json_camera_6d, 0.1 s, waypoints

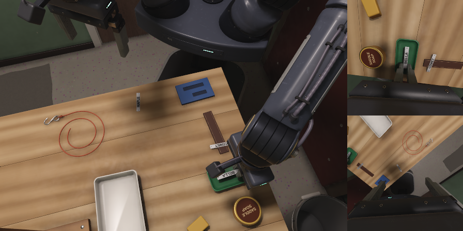R -152 -148 517, 2 43 90, -92 -34 18, 110. L 158 131 625, 2 42 91, -31 -86 41, 9. Camera 658, -2 -43 -90
{"right": {"position": [-0.152, -0.148, 0.517], "rotation": [-0.380, 0.839, -0.390, -0.925, -0.335, 0.179], "gripper": 0.110}, "left": {"position": [0.158, 0.131, 0.625], "rotation": [-0.949, 0.291, -0.120, -0.314, -0.858, 0.407], "gripper": 0.009}}

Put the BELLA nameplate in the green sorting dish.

{"right": {"position": [-0.153, -0.149, 0.518], "rotation": [-0.380, 0.838, -0.391, -0.925, -0.335, 0.179], "gripper": 0.110}, "left": {"position": [0.159, 0.132, 0.629], "rotation": [-0.951, 0.286, -0.116, -0.308, -0.859, 0.408], "gripper": 0.000}}
